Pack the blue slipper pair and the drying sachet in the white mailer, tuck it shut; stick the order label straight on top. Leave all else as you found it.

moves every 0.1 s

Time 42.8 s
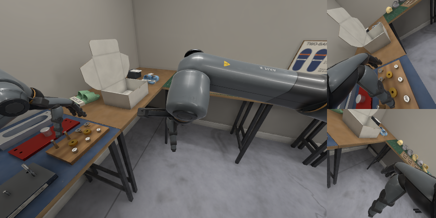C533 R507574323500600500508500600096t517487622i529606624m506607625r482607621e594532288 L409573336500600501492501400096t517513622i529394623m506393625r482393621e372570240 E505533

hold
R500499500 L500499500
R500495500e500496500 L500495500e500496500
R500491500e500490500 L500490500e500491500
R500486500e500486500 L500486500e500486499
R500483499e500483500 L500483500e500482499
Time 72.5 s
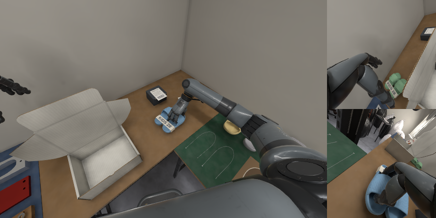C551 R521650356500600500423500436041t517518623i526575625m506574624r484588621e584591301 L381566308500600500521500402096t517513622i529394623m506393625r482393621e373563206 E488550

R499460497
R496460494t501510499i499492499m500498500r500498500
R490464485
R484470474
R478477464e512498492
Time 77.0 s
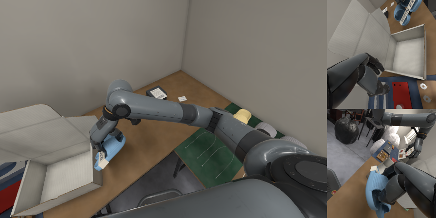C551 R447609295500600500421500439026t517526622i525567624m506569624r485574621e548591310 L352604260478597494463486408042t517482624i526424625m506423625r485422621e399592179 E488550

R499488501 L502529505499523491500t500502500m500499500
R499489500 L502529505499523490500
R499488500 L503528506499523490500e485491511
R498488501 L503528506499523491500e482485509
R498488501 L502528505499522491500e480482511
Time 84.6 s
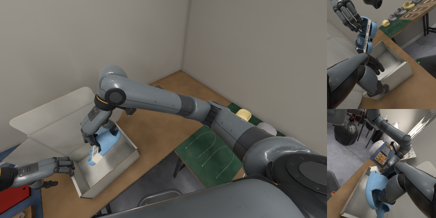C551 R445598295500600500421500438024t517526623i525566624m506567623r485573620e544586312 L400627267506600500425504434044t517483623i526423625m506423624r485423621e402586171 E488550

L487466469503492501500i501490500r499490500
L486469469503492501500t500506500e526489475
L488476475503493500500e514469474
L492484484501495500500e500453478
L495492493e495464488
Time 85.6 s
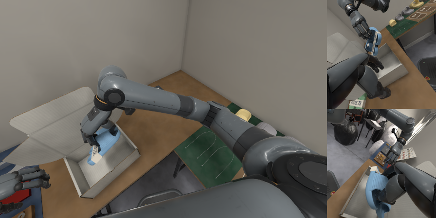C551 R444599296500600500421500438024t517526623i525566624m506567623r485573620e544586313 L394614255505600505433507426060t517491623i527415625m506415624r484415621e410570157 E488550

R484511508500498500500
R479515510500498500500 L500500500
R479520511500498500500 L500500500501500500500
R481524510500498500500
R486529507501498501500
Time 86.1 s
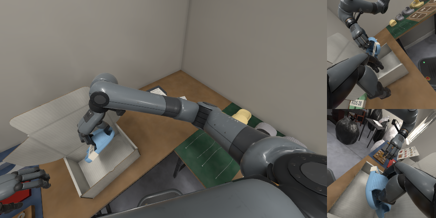C551 R434610301501600499424500435024t517526623i525566624m506567623r485573620e536586311 L395614255505600506433507426060t517491623i527415625m506415624r484415621e411570157 E488550

R491533505501498501500e498500500
R495534503e501501500
R497533503500499500500e501505497
R499532501
R500529500500499501500
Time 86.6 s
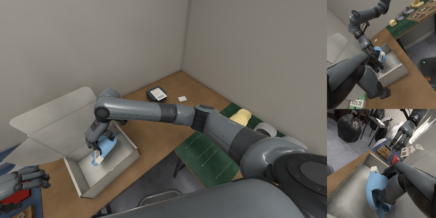C551 R432628303500600500425500433024t517526623i525566624m506567623r485573620e535588310 L395614255505600506433507426060t517491623i527415625m506415624r484415621e411570156 E488550

R501524499500499501500
R502519499
R503516497
R503514496
R505513496500499500500
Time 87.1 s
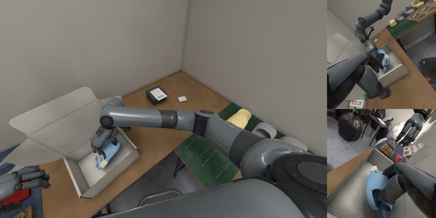C551 R433637302500600500426500433022t517527623i525565624m506566622r485573620e536592307 L395614255505600506433507426060t517491623i527415625m506415624r484415621e410570157 E488550

R506514495t499507499i500497499m500498500r499500500
R505515494500499500500r499500500
R506514493500498499500t500505500i500496500r499499500
R507513493i500496500r499499500
R507513494500499499500t501503500r499498500
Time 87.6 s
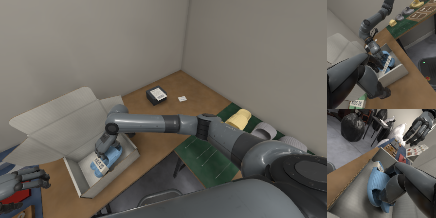C551 R435643299499600500428499431020t516529622i525566624m506566623r485575621e539596306 L395614255505600506433507426060t517491623i527415625m506415624r484415621e410570157 E488550

R506511495
R504508496500499498500
hold
hold
R500502500
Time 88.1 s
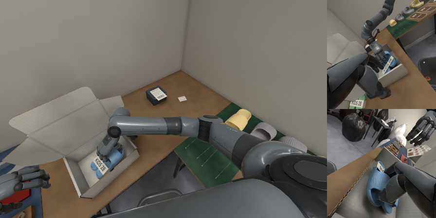C551 R437646297498600500428499430020t517528622i525564624m506565623r485575620e541597305 L395614255505600506433507426060t517491623i527415625m506415624r484415621e410570157 E488550

hold
R500502500t500504500i500498500r499499500
R500503499t500501500i500499500m500499500
R501505498t500499500i500501500m500501500r500501500
R503508497t500499500i500501500m500502500
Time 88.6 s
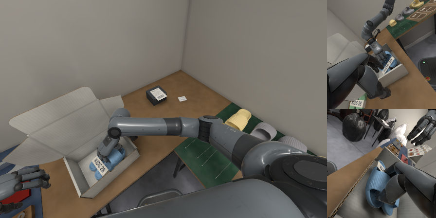C551 R438647297499600500428499430024t517525622i525566624m506566623r485575620e541597305 L395614255505600506433507426060t517491623i527415625m506415624r484415621e410570157 E488550

R504511496499499499500t500499500i500501500m500502500r500503500
R504512496t499500500i500502500m500502500r500503500 L500500500
R504512496500499499500t499496500i501508500m500507500r499507501
R503511497500499499500t499491500i501514500m500513501r499511501
R503510497t500489500i501514500m500514501r499511501
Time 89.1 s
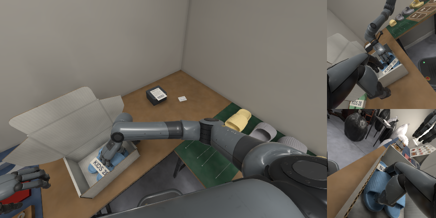C551 R440653295499600500429500429045t516516623i526578624m506577624r484583621e543599303 L395614255505600506433507426060t517491623i527415625m506415624r484415621e411570157 E488550

R502507497t500490501i501511500m500511501r499510500
R502504498t500497501i500505500m500504501
Rt500495500i500504500m500504500r500504500
Rt500491500i501507500m500508500r499509500
R500500500t500492500r499510500
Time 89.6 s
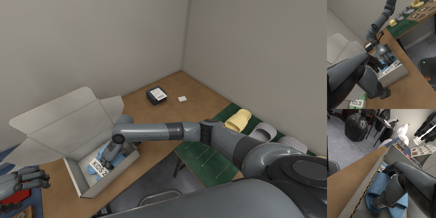C551 R441655294500600500429500429068t516504624i527589624m506589624r483596621e543600302 L395614255505600506433507426060t517491623i527415625m506415624r484415621e411570157 E488550

hold
Rr500499500
Rr500495500
R500500500r501494500
Rr500495500
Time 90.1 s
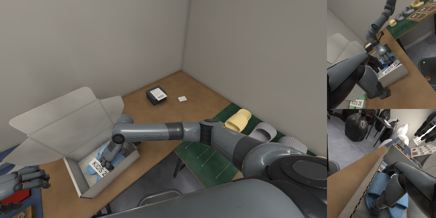C551 R440655294500600500429500429074t516501624i528592624m506592624r483594621e543600303 L395614255505600506433507426060t517491623i527415625m506415624r484415621e411570157 E488550

hold
Rr500498500
R500499500t501498500i500502500m500503500r500501500
R500496500t501497500i500503500
R499492500r500502500
R499485500r500501500
R498478499
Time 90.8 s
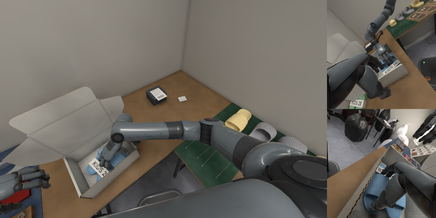C551 R440651294500600500429500429079t517499624i528594624m506595624r483595621e543599303 L395614255505600506433507426060t517491623i527415625m506415624r484415621e411570157 E488550

R499470500
R500464501
R501461501
R502463501
R501471501
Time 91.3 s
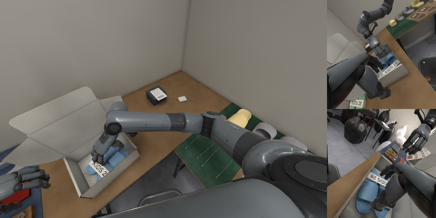C551 R440633294500600500430500429080t517498624i528595624m506595624r483595621e543594308 L395614255505600506433507426060t517491623i527415625m506415624r484415621e411570157 E488550

R500481501
R500490501
hold
hold
hold
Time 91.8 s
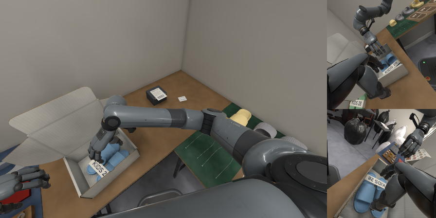C551 R440627294500600500430500429080t517498624i528595624m506595624r483595621e543592309 L395614255505600506433507426060t517491623i527415625m506415624r484415621e411570157 E488550

R500508499t500503500i500497500m500499500r500498500
R500517499t500507501i500495501m500498500
R499528498t500502500i500498500m500499500
R498535498i500501500m500499500
R499537498
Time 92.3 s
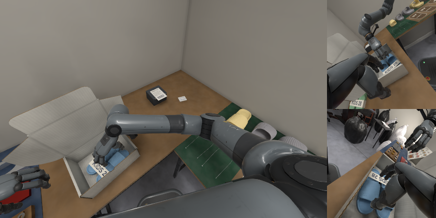C551 R440641294500600500430500429075t517501624i528592625m506593624r483593621e543596306 L395614255505600506433507426060t517491623i527415625m506415624r484415621e411570157 E488550

R500534498
R500528499t500499500
R500523499
R500518501
R501514502
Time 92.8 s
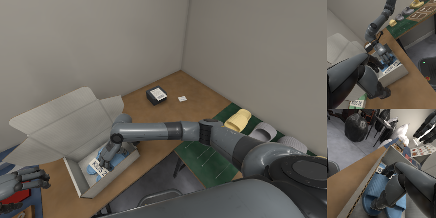C551 R440654294500600500430500429076t517500624i528593625m506593624r483593621e542600303 L395614255505600506433507426060t517491623i527415625m506415624r484415621e411570157 E488550

R499508505
R497503507
R495501509
R494500508
R495500506
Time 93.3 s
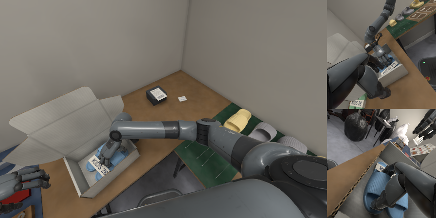C551 R437655297500600500430500429076t517500624i528593625m506593624r483593621e540599303 L395614255505600506433507426060t517491623i527415625m506415624r484415621e411570157 E488550

R496500504
hold
hold
hold
R500497500r500500501
R499493498
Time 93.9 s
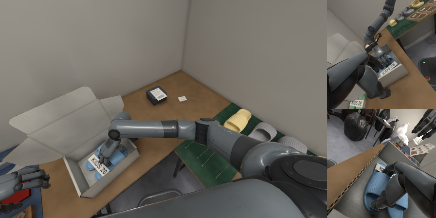C551 R437655298500600500429500429076t517500624i528593625m506593624r483593621e539599303 L395614255505600506433507426060t517491623i527415625m506415624r484415621e411570157 E488550

R499484497
R499475496
R499465497r500500499
R501458498
R504457502500502500500
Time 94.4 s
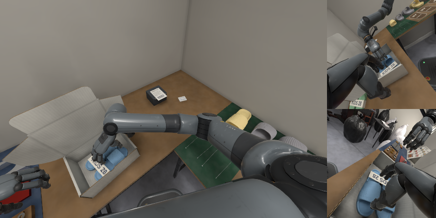C551 R436637296499600500429500429076t517500624i528593625m506593624r483593621e540595306 L395614255505600506433507426060t517491623i527415625m506415624r484415621e411570157 E488550

R509461509500505500500t500503500i500496500m500497500r500498500
R518472520500509500500t500505500i499494500m500495500r501494500
R527485530499514500500m500495500
R534497538499518500500t500501500i500498500m500499500
R538502543500520500500t500506500i500496500m500498500
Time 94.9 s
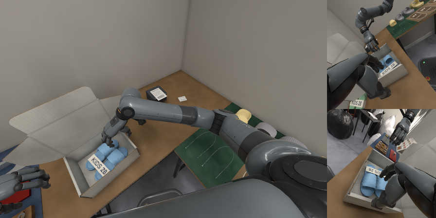C551 R449627311499600500414499448067t517504624i527587625m506588624r484587621e553593309 L395614255505600506433507426060t517491623i527415625m506415624r484415621e411570157 E488550

R539504544500520500500t500501500i500499500m500499500
R539504544500520500500t500505500i500497500m500498500e539497494
R539504543500520499500t500499500i500502500m500499500
R539504544500521499500
R538504544500521500500i500502500
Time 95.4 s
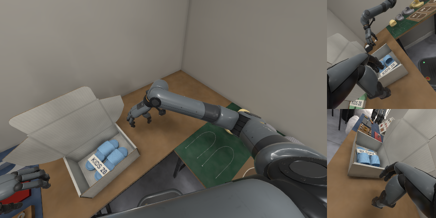C551 R470629335499600500401499485063t517507624i527587625m506587624r484587621e573592305 L395614255505600506433507426060t517491623i527415625m506415624r484415621e411570157 E488550

R538504544501520500500
R539504544501521500500
R538504543500521500500
R539504544500521500500
R538504544501520500500
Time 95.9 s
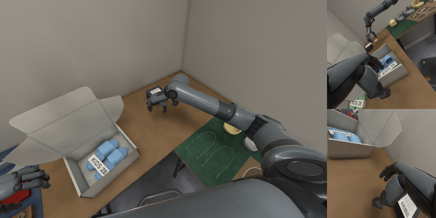C551 R491631359499600501403498524064t517507624i527587625m506587624r484587621e585590300 L395614255505600506433507426060t517491623i527415625m506415624r484415621e411570157 E488550

R539504544501520500500
R538504544500521500500
R539504544500521500500
R538504544501520500500
R538504544501520500500
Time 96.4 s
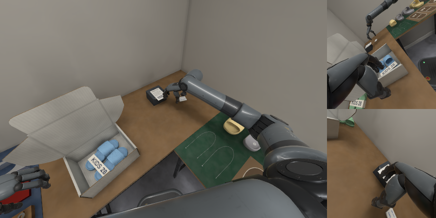C551 R512633383498600501419498558064t517507624i527587625m506587624r484587621e588589299 L395614255505600506433507426060t517491623i527415625m506415624r484415621e411570157 E488550

R538503544501521500500
R537505543501521500500
R535508541501521500500
R530518535500521500500
R524528529501520500500
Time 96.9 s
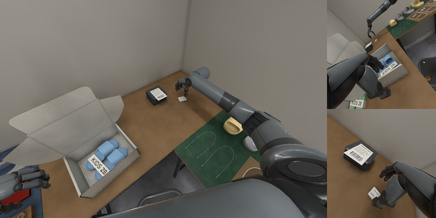C551 R530640405498600501448498585064t517507624i527587625m506587624r484587621e583589302 L395614255505600506433507426060t517491623i527415625m506415624r484415621e411570157 E488550

R517539520501519499500
R510543513501518499500
R505537508501514500500
R502525504501509500500
R501512501
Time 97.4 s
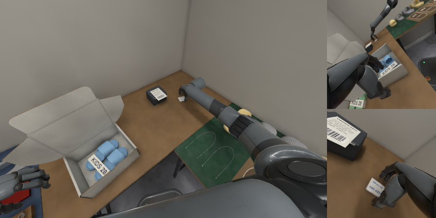C551 R535657410499600502471498596064t517506624i527587625m506587624r484587621e574595303 L395614255505600506433507426060t517491623i527415625m506415624r484415621e411570156 E488550

R500504500
hold
hold
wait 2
R498501500
R497502500
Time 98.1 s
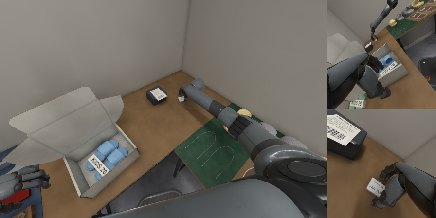C551 R535657411499600503471497596064t517506624i527587625m506587624r484587621e573595303 L395614255505600506433507426060t517491623i527415625m506415624r484415621e411570157 E488550

R496502500
R495503501500499500500
R496503501
R498504500
R499505500
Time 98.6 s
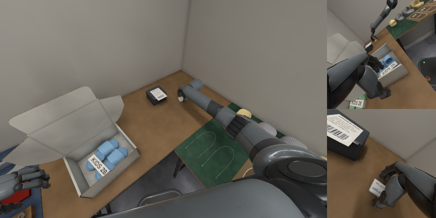C551 R533659411499600503470497595064t517506624i527587625m506587624r484587621e571595303 L395614255505600506433507426060t517491623i527415625m506415624r484415621e411570156 E488550

R500506500
R500506500
R500500500
Rt500501500
hold
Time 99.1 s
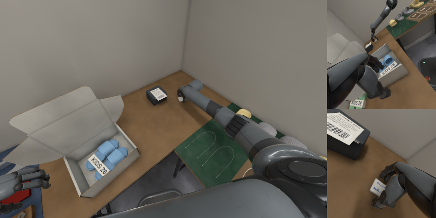C551 R533660411499600502470498595064t517506624i527587625m506587624r484587621e570595304 L395614255505600506433507426060t517491623i527415625m506415624r484415621e411570157 E488550

hold
hold
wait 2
Rt500503500i500497500m500497500r500497500
Rt500509500i499491500m500492500r501491500
Rt500512500i499488500m500488500r501488500
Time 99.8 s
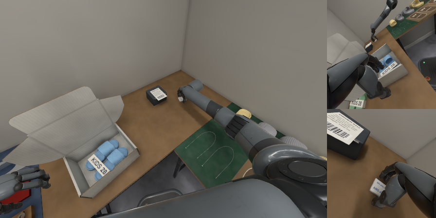C551 R533660411499600502470497595058t517509624i527583625m506584624r484584621e570595303 L395614255505600506433507426060t517491623i527415625m506415624r484415621e411570157 E488550

R500500500t500512500i499488500m500488500r501488500
R500500500t500509500i500495500m500495500r500495500
Rt500498500i501500500m500501500r500495500
Rt500502500i500499500m500500499
Rt501506499i500496499m500498499
hold
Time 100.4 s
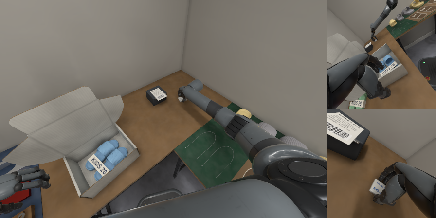C551 R533660411499600503470497595041t517517624i526574625m506575624r485572621e571595303 L395614255505600506433507426060t517491623i527415625m506415624r484415621e411570157 E488550

Rt500505499m500499500
Rt500506499i500495500m500497500
Rt500507499
Rt500508499i500494499m500496500r500498500
R500499500t500510499i500493499
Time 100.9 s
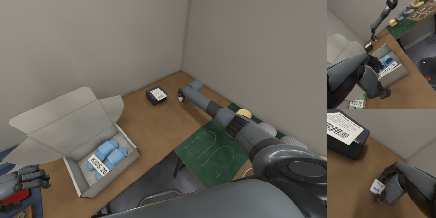C551 R533660411499600503470497595039t517518623i526573625m506573624r485571621e571595303 L395614255505600506433507426060t517491623i527415625m506415624r484415621e411570157 E488550

R500494500t501511499m500496500
R500487500m500496499r500498499
R501477500
R501468499
R502463498t501508499
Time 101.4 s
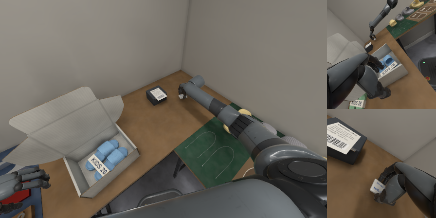C551 R533651411499600503470497595037t517519624i526572625m506572625r485569620e574594303 L395614255505600506433507426060t517491623i527415625m506415624r484415621e411570156 E488550

R504462496r500501501
R511468489t501507499i500495499
R519476480t500507499m500498500r500502500
R528483472499499500500t499497501i500504501m500502501r500502500
R533488468r500502500
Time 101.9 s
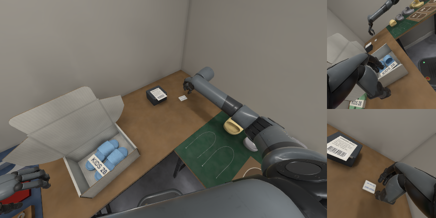C551 R541635403499600503469497595026t517526623i525568624m506570624r485571621e588591297 L395614255505600506433507426060t517491623i527415625m506415624r484415621e411570156 E488550

R522494478
Rt500498500m500501500
R500501500
hold
hold
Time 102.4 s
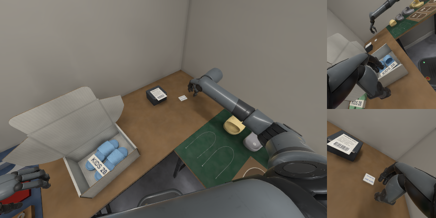C551 R547634397499600502469498595033t516522624i526571625m506572625r485572621e595591292 L395614255505600506433507426060t517491623i527415625m506415624r484415621e411570156 E488550

hold
R498504504500499500500t500497500i500504500m500503500r500504500
R494509510500497500500t500491500i501509500m500509500r499509500
R489516517500494500500t500487500i501513500m500513500r499513500
R486522523500493500500
